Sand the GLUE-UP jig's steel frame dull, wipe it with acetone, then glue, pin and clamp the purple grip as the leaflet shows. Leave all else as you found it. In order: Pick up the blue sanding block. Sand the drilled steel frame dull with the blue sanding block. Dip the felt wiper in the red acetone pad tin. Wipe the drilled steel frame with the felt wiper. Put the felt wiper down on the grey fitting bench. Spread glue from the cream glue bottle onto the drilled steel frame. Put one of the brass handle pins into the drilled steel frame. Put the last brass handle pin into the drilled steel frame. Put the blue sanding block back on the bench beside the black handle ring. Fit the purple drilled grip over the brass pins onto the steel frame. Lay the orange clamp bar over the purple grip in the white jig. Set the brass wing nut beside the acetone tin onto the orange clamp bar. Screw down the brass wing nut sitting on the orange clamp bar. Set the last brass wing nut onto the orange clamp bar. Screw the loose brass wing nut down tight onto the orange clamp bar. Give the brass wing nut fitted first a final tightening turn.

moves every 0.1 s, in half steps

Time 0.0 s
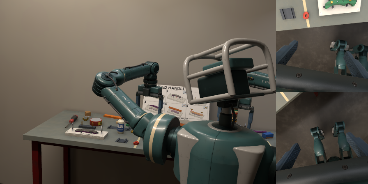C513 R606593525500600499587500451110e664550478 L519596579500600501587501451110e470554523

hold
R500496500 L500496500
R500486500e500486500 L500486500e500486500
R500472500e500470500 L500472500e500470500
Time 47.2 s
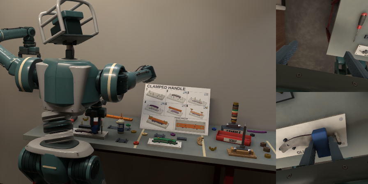C513 R449640620499600500598501482029e518557630 L337562675500600501598501479110e306520607

R457506513500500502500
R400506524e409516541
R370506526e377516543
R383506517500500502500e390518529
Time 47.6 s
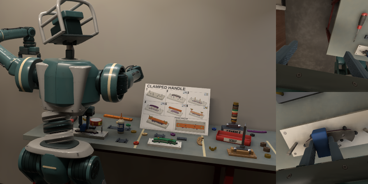C513 R431640625500600500598500482029e501559637 L337562675499600501598501479110e306520607

R417506507500500500500e421516515
R482506501498500500500
R546506497498500500500
R605506486
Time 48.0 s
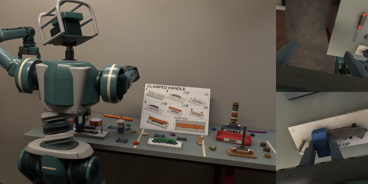C513 R428640625500600500598500482029e495560638 L337562675500600501598500479110e306521607

R634506478
R618506475
R582506477500500500500
R518506493500502502500
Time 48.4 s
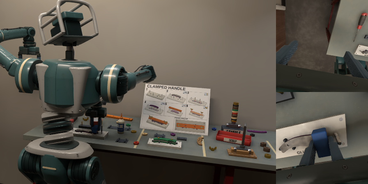C513 R449640620499600501598501482029e518557630 L337562675500600501598501479110e306521607

R457506511500502502500
R400506524500500502500
R370506526e379518545
R381506517500500502500
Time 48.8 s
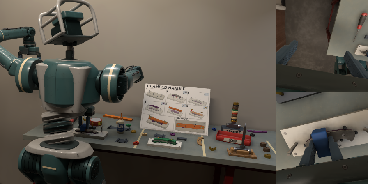C513 R428640625500600500598500482029e501559637 L337562675499600501598501479110e306521607

R417506507500500500500
R484506501
R536504498
R542504499
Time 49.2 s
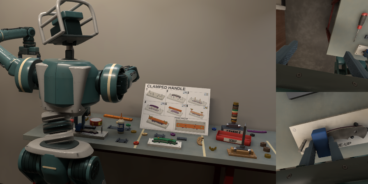C513 R426640625500600501598501482029e495560638 L337562675500600501598501479110e306521607

hold
hold
R569506490498500496500
R625506479498500496500
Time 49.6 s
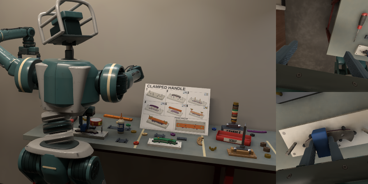C513 R435640624500600500598500482030e502559637 L337562675500600501598500479110e306520607

R620506473
R582506477498500500500
R516506495500500502500
R457506511500500502500
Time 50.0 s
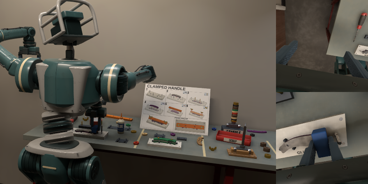C513 R447640621499600500598501482029e518557630 L337562675499600501598501479110e306520607

R400506524
R370506526
R381506517500500502500e384518529
R417506507500500500500
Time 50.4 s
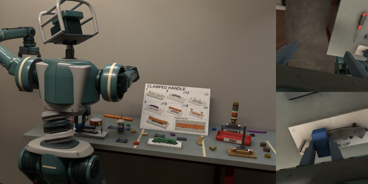C513 R425640625500600500598500482029e495560638 L337562675499600501598501479110e306520607

R484506501500500500500
R546506497498500500500
R605506488498500498500
R634506478
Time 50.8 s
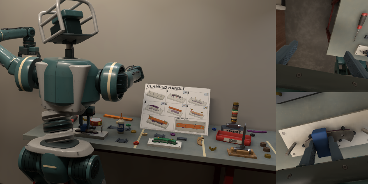C513 R436640624500600500598500482029e502559637 L337562675500600501598501479110e305520607

R618506473
R582506477500500500500
R518506495500500502500
R457506513
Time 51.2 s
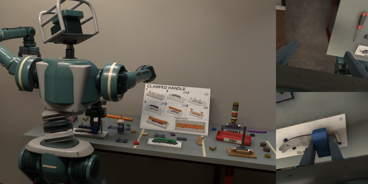C513 R447640621499600500598501482029e518557630 L337562675499600501598501479110e305520607

R400506524500500502500
R370506526e383520541
R381506517500500502500e386518529
R417506507500500500500
